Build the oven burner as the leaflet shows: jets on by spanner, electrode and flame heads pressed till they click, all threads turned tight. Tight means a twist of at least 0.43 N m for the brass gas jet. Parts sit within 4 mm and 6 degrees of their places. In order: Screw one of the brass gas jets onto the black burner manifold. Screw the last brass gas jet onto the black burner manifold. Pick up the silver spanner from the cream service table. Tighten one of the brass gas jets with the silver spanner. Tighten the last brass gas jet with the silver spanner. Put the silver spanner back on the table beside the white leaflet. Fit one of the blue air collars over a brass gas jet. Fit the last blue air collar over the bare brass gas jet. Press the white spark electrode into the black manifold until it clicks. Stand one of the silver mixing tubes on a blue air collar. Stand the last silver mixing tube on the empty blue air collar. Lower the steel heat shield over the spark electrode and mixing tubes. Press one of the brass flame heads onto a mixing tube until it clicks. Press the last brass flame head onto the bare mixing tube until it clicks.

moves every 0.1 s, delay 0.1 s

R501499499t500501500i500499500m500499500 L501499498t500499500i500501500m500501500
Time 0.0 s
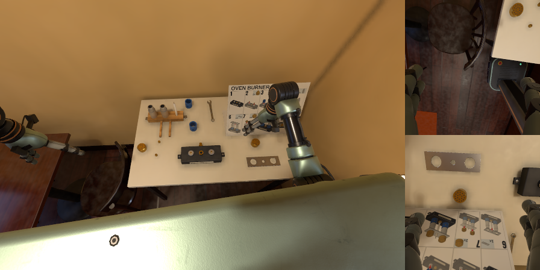C561 R567661348500600500401500484126t500425646i512574647m488574647e582622272 L378631303500600500599500515126t500575645i512426647m488426647e367573224 E492561

R495494497501506503500t500509500i500491500m500491500 L496504498500509500500t500491500i500509500m500509500
R486487495502515507500t500512500i500488500m500488500 L489511499500524500500t500488500i500512500m500512500
R477479492502525511500t500511499i500489499m500489499 L482519499500537500500t500489500i500511500m500511500
R470473490502533515500t500508499i500490499m500490499 L479525500500544500500t500492500i500511500m500511500
R466469488500536518500t500506500i500489500m500489500 L478529500501546500500t500494500i500511500m500511500
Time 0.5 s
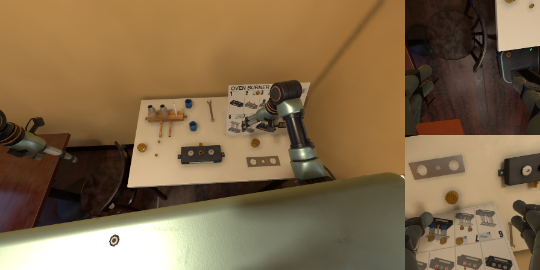C561 R560655346490599503401489509105t500438645i512560647m488560647e583622271 L372636303500600500598500479106t500562646i512439647m488439647e367576224 E492561

R465469487498537520500t500506500i500488500m500488500 L480531499501547500500t500494500i500511500m500511500
R465469486495536521500t500506500i500488500m500488500 L482532498500548501500t500494500i500511500m500511500
R463469482492535523500t500507500i500488500m500488500 L483534498500550501500t500493500i500511500m500511500
R463470478489531524500t500508500i500488500m500488500 L485536497501550501500t500492500i500511500m500511500
R463471474486527525500t500509500i500488500m500488500 L487538496501550501500t500492500i500511500m500511500
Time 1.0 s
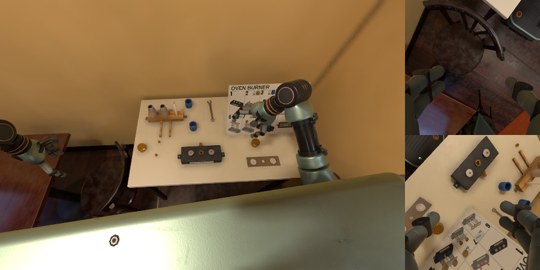C561 R541639339460591512435463566078t500448646i512543647m488543647e587622266 L362654303500600500549500413079t500553646i512456647m488456647e373588224 E492561

R466474471485521525500t500509500i500488500m500488500 L490539494500549501500t500491500i500512500m500512500
R467476468484516524500t500509500i500488500m500488500 L492539493500549501500t500491500i500512500m500512500
R468478464482513524500t500509500i500488500m500488500 L495542493500550500500t500491500i500512500m500512500
R469480463482509524500t500512500i500490500m500490500 L498542492500549500500t500489500i500512500m500512500
R470481464483507523500t500512500i500495500m500495500 L501543492500549501500t500488500i500506500m500506500
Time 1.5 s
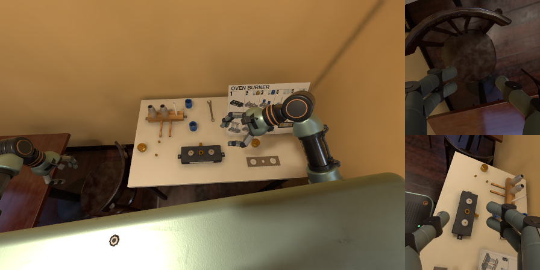C561 R522626323430571506476468592046t500462646i512525647m488525647e594621257 L358675300501600500466500406049t500539646i512473647m488473647e381600226 E492561

R472482466484506520500t500512500i500497500m500497500 L503542491501549501500t500487500i500505500m500505500
R476485470485505517500t500506500i500499500m500499500 L504539491501544501500t500490499i500501499m500501499
R482489478489503513500t500506498i500493498m500493498 L504530492500535501500t500493498i500507498m500507498
R489492486493501509500t500503500i500499500m500499500 L503521494500524500500t500497500i500501500m500501500
R496496494497500504500t500505499i500497499m500497499 L502508498500511500500t500495499i500503500m500503500
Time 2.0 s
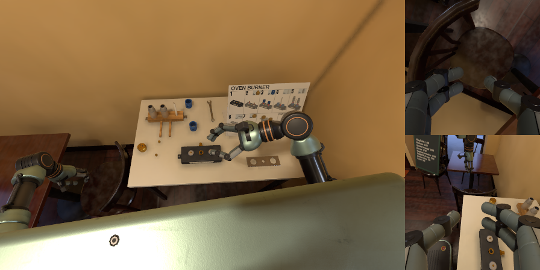C561 R509618308412547498491487599025t500476645i512518646m488518646e591622243 L359695297500600500410500457024t500523645i512482646m488482646e391610229 E492561

Rt500512497i500493498m500493498 Lt500488497i500507498m500507498
Rt500501500i500501500m500501500 Lt500499500i500499500m500499500
Rt500499501i500504501m500504501
R501500498500500500500t500496502 Lt500505502
hold
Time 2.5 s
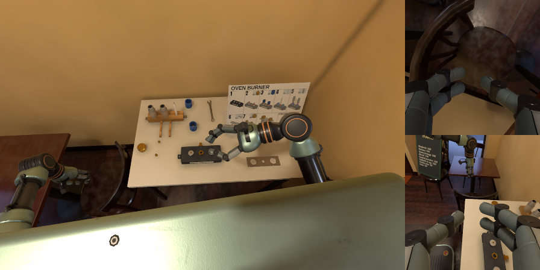C561 R509618308411546498491489599021t500480645i512518646m488518646e590622242 L359696296500600500409500459021t500520645i512482646m488482646e391610229 E492561

R501499499 L501498498
hold
hold
hold
B500500498
B498501491
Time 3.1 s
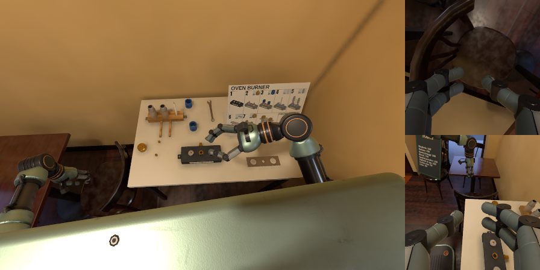C561 R509618308411546498491489599024t500479645i512520646m488520646e590622242 L359696296500600500409500459023t500521646i512481646m488481646e391610228 E492561

B496502479
B493504466
L501498498 B491505455
B489506446
B488507437
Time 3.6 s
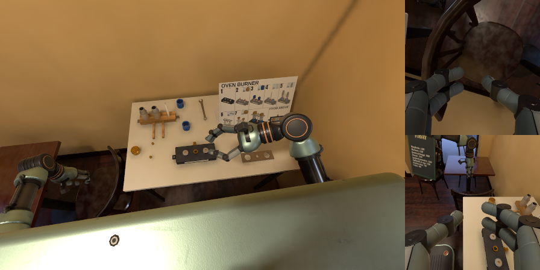C561 R509618308411546498491489599024t500479645i512520646m488520646e591622240 L359695296500600500409500459023t500521646i512481646m488481646e391610229 E492561

B487508428
B486508423
B485509419
B484509418
B484510417
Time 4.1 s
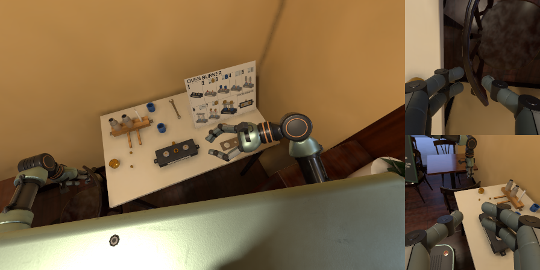C561 R509618308411546498491489599024t500479645i512520646m488520646e590622242 L359695296500600500409500459023t500521646i512481646m488481646e391610228 E492561

B485509419
B486509423
B487508429
B488507438
B490505447
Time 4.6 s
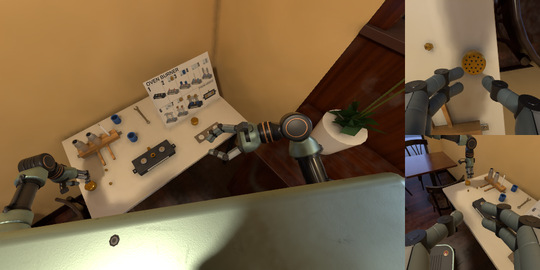C561 R509618308411546498491489599024t500479645i512520646m488520646e590622243 L359695296500600500409500459023t500521646i512481646m488481646e391610229 E492561

B491504456
B494503468
B496502480
hold
hold
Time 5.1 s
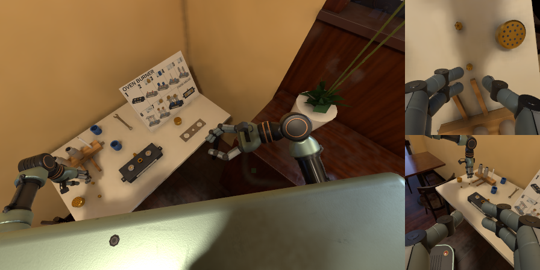C561 R509618308411546498491489599024t500479645i512520646m488520646e590622243 L359695296500600500409500459023t500521646i512481646m488481646e391610229 E492561

hold
hold
hold
L501500499
L501509500
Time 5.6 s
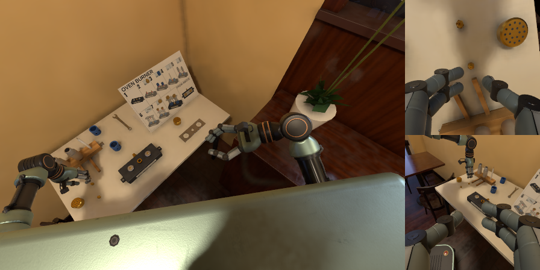C561 R509618308411546498491489599024t500479645i512520646m488520646e590622242 L359696296500600500409500459023t500521646i512481646m488481646e391610228 E492561

L501518502500501500500
L501521503
L501517503
L501510501500501501500
hold
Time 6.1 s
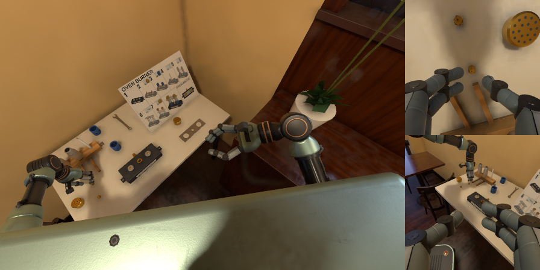C561 R509618308411546498491489599024t500479645i512520646m488520646e590622242 L359703297500600500409500460023t500521646i512481646m488481646e395613234 E492561

hold
hold
L498508500501496500500t500497500i500502500m500502500
L497517500501493500500t500496499
L499520500500494500500t500497500
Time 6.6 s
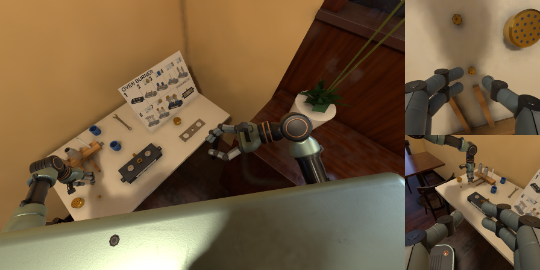C561 R509618308411546498491489599024t500479645i512520646m488520646e590622243 L359706297500600500409500459023t500521646i512481646m488481646e396613235 E492561

L501517500500497500500t500497499
L501512499t500500501
L501509498t500498500i500502500m500502500
Lt500501500i500499500m500499500
Li500500501m500500501
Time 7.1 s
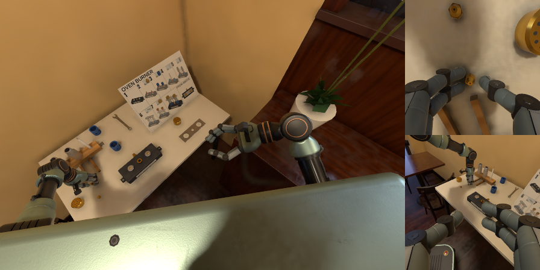C561 R509618308411546498491489599024t500479645i512520646m488520646e590622242 L358714297500600500411500454017t500517645i512483646m488483646e398614242 E492561

hold
Lt500502501
Lt500497501i500503501m500503501
Li500504500m500505500
L500502499t500495500i500505500m500505500
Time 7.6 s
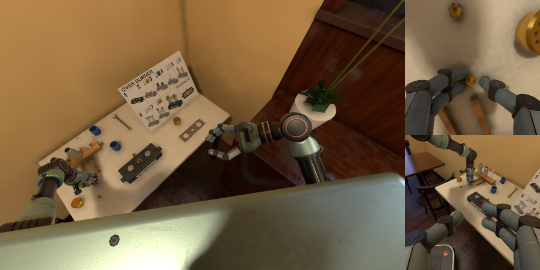C561 R509618308411546498491489599024t500479645i512520646m488520646e590622243 L358714298500600500411500454015t500517646i512485647m488484647e398614242 E492561

Lt500494500i500506500m500506500
Lt500495500i500505500m500505500
Lt500495500i500505500m500505500
Lt500499500i500506500m500501500
Lt500497499i500502499m500502499
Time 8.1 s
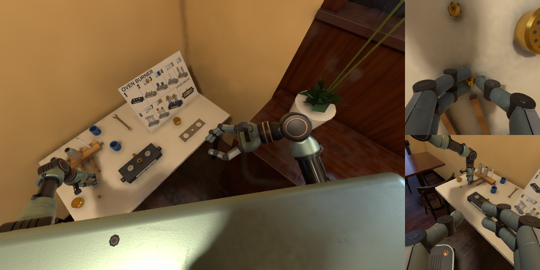C561 R509618308411546498491489599024t500479645i512520646m488520646e590622243 L358714298499600500411500454004t500512646i512491647m488491647e398614243 E492561

Lt500494497i500503498m500504498
Lt500491496i500504497m500506497
hold
Li500505498
hold
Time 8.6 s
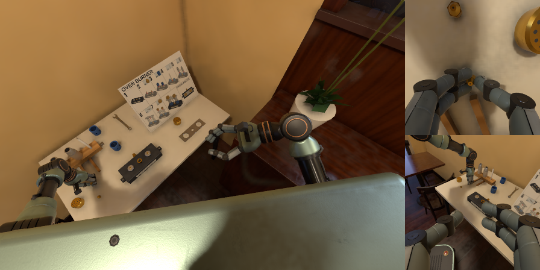C561 R509618308411546498491489599024t500479645i512520646m488520646e590622243 L358714298500600500411500454001t500511645i512492646m488492646e398614243 E492561

L502500498
L501498499
L501496499
L501491499
L503481500
L507470503500499500500
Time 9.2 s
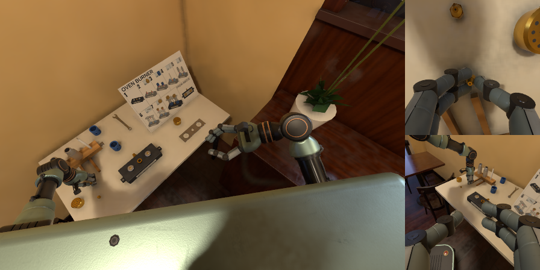C561 R509618308411546498491489599024t500479645i512520646m488520646e590622242 L359712297500600500411500454001t500510645i512492646m488492646e398614240 E492561

L514459507500493500500
L519456510500485500500
L523466514500472499500
L526479516500460499500
L527491517499452499500
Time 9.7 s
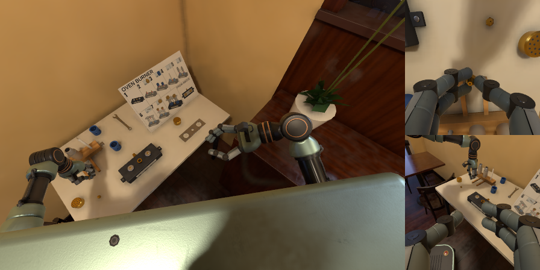C561 R509618308411546498491489599024t500479645i512520646m488520646e590622243 L367694303500600500428500431001t500510645i512492646m488492646e395613232 E492561

L526496517499450500500
L527498517499448500500
L527499515500447500500
L527499515500447501500
L526499515499448501500
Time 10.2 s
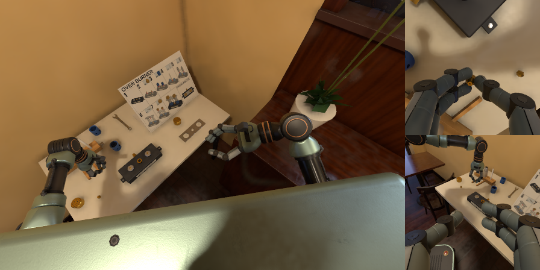C561 R509618308411546498491489599024t500479645i512520646m488520646e590622242 L381693312500600499519499402001t500510645i512492646m488492646e404618238 E492561

L527499517499447501500
L527499517500446501500
L527499516500446501500
L526499515500448501500
L526499516499447501500
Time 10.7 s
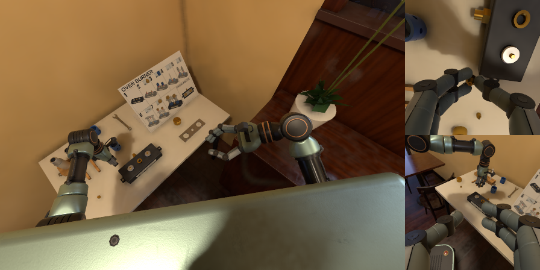C561 R509618308411546498491489599024t500479645i512520646m488520646e590622242 L393693320500600498586499448001t500510645i512492646m488492646e413621245 E492561

L527499516499447502500
L527499517500446502500
L526499515500448502500
L526498516500448502500
L527499516499447502500
